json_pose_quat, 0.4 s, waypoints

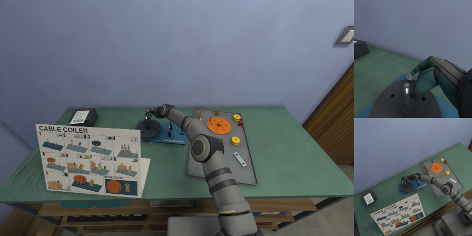R 681 334 77, -5 65 -76, 100 9 2, 17, tips 13 19 104, 13 60 105, 5 38 59. Base. Camera 24 158 675, 74 -1 -68, -2 -100 0
{"arm": {"position": [0.681, 0.334, 0.077], "rotation": [0.252, -0.630, -0.694, -0.240], "gripper": 0.017, "thumb": [0.013, 0.019, 0.104], "index": [0.013, 0.060, 0.105], "middle": [0.005, 0.038, 0.059]}, "base": [0.000, 0.000, 0.000]}

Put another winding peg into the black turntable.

{"arm": {"position": [0.681, 0.334, 0.091], "rotation": [0.250, -0.631, -0.693, -0.242], "thumb": [0.013, 0.018, 0.104], "middle": [0.005, 0.037, 0.062]}}
